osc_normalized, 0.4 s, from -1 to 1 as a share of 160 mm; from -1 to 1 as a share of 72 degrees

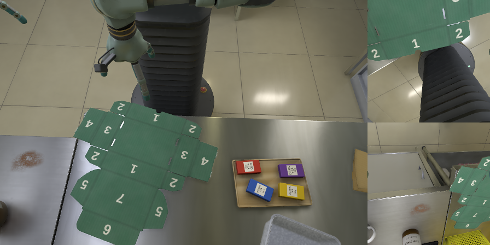R 350 -463 271, 16 24 -96, 45 84 29, 142, tips 0 -82 147, 71 41 147, -71 41 147. L 448 -65 240, 0 0 -100, 0 -100 0, 142, tips 0 82 147, 71 -41 147, -71 -41 147. Base. Camera 867 75 789, -45 0 -89, -4 100 2

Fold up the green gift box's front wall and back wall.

[0.104, -0.008, -0.325, 0.237, 0.033, -0.228, -1.00, 0.000, 0.000, 0.000, 0.000, 0.000, 0.000, 0.000, 0.000, 0.000, 0.000, 0.000, 0.000, 0.000, 0.000, 0.000, -1.00, 0.000, 0.000, 0.000, 0.000, 0.000, 0.000, 0.000, 0.000, 0.000, 0.000, 0.000, 0.000]
